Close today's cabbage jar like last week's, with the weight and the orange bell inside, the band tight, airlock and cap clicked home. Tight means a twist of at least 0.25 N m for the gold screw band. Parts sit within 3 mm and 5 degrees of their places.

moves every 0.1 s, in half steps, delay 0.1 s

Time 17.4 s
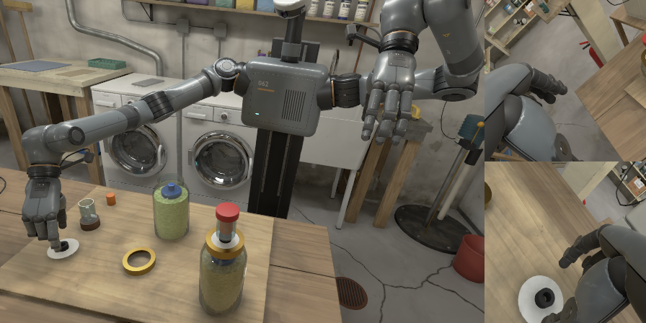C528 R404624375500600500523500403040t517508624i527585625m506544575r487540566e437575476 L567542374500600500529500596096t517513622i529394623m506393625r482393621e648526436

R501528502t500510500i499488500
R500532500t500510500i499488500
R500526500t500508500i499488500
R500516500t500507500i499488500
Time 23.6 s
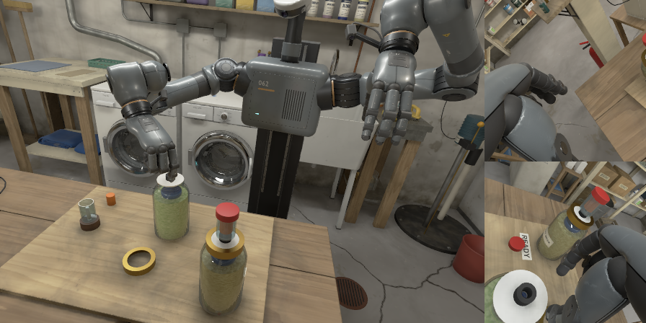C528 R461590388503600499571498430022t517520623i526573625m506544574r487540566e433575484 L567542374500600500529500596096t517513622i529394623m506393625r482393621e648526436

R478590451500480503500
R480592454498480501500
R482594456498478501500
R481592458500478503500
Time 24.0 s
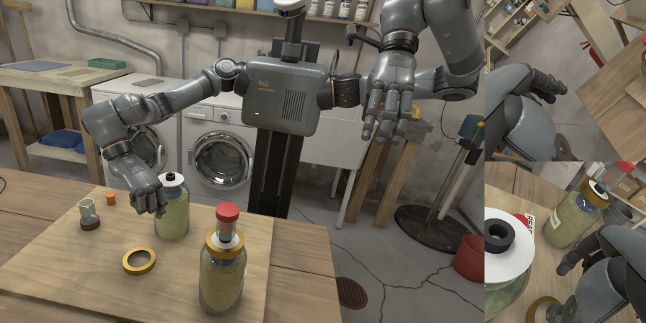C528 R457607378502600500580498440022t517520623i526573625m506544574r487540566e438577476 L567542374500600500529500596096t517513622i529394623m506393625r482393621e648526436

R484580464500480503500
R488558473498484504500
R493534485498490504500
R496512495498496501500
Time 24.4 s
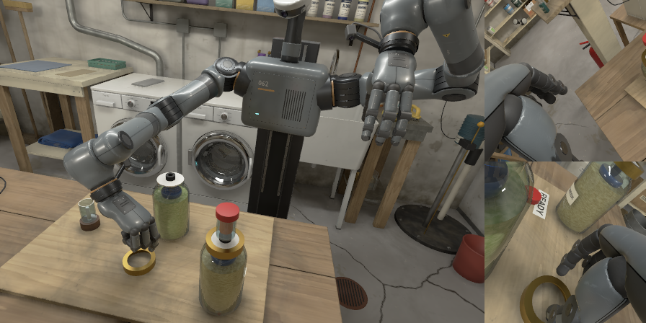C528 R453625370501600500589500454022t517520623i526573625m506544574r487540566e450575463 L567542373500600500529500596096t517513622i529394623m506393625r482393621e648526436

hold
hold
R500500500
Rt500499500i500502500m500500501
